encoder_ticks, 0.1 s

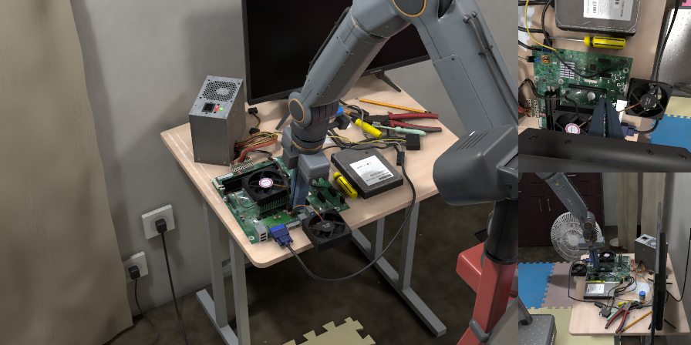R joints -16 32 120 9 22 -78, 594 151 29, 9 9 -99, -99 8 -8, 4. Torso joints 456. Camera -564 814 1312, 67 -33 -67, -48 -88 -4
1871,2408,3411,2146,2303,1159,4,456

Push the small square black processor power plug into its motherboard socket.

1870,2408,3412,2141,2301,1165,19,456
